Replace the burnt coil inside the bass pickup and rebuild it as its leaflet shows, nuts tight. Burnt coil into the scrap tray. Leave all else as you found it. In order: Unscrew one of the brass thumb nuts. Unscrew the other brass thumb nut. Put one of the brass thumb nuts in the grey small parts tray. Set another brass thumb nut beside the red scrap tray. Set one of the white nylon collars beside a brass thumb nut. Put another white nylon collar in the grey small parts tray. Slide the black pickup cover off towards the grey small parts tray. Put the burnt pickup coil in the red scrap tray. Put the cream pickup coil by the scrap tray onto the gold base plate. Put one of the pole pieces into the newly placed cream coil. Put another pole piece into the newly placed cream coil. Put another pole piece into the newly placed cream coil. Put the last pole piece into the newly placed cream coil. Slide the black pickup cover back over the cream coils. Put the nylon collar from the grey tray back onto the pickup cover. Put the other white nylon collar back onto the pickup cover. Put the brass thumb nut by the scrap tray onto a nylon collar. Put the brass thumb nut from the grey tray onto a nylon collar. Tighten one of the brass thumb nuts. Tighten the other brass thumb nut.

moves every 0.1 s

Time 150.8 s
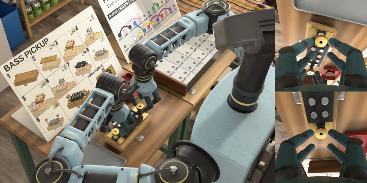C547 R508732454503600504417500556030t519477631i519523631m481523631r481477631e567672497 L486731427503599513404500526030t519523631i519477631m481477631r481523631e457683349

R490499502501426500500 L491500499498426500500
R490499499502426500500 L491500497498426499500e502502508
R491499498503430500500 L492500496498430499500
R494499498502450501500 L495499496499450499500
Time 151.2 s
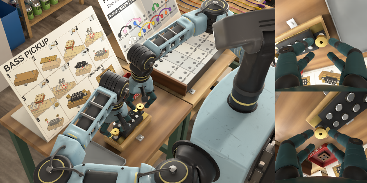C547 R504732454498600507404500472030t519477631i519523631m481523631r481477631e566671496 L483732427494599509418500442030t519523631i519477631m481477631r481523631e457684351

R497500499501474500500
L500499499500491500500
hold
R501499499
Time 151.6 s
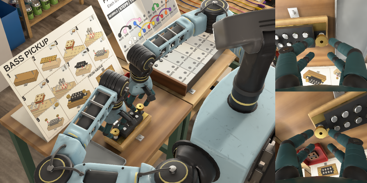C547 R503732454496600507413500451030t519477631i519523631m481523631r481477631e566671496 L482732426493599507434500425030t519523631i519477631m481477631r481523631e457684352

hold
hold
Rt500505500i500495500m500495500r500505500 Lt500495500i500505500m500504500r500495500
hold
Ri500495500m500495500 Li500505500m500504500r500495500
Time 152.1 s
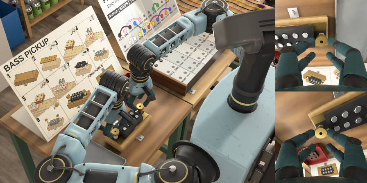C547 R503732454496600507413500451023t519481631i519519631m481519631r481481631e566671496 L482732426493599507434500425023t519520631i519480631m481480631r481519631e457684352

Rt500499500i500495500m500495500r500505500 Lt500501500i500505500m500504500r500495500
Rt500503499i500495498m500496499r500504499 Li500500499m500504500
R501500500500504500500t500508497i500488495m500489496r500510496 L501500499500504500500t500499500i500502500m500500501r500499500
R504500501499525500500t500513496i500481492m500484493r500516493e500498500 L503500501501525501500t500493498i500508497m500506498r500493497
